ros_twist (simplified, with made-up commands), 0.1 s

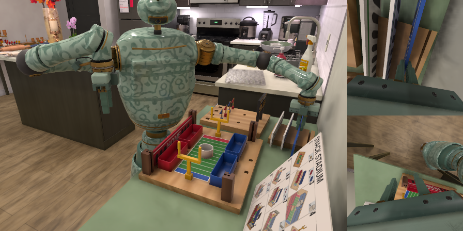R 432 -272 271, 0 0 -100, -96 26 0, 46. L 467 549 71, 0 0 -100, 78 63 0, 6. Base. Camera 1188 -301 566, -86 29 -41, 33 95 0

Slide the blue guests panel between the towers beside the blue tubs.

right_twist: {linear: {x: 0.000, y: 0.000, z: 0.000}, angular: {x: 0.00, y: 0.00, z: 0.00}}
right_gripper: {position: 0.046}
left_twist: {linear: {x: 0.011, y: -0.010, z: 0.121}, angular: {x: 0.00, y: 0.00, z: 0.00}}
left_gripper: {position: 0.000}
cmd_vel: {linear: {x: 0.000, y: 0.000}, angular: {z: 0.00}}
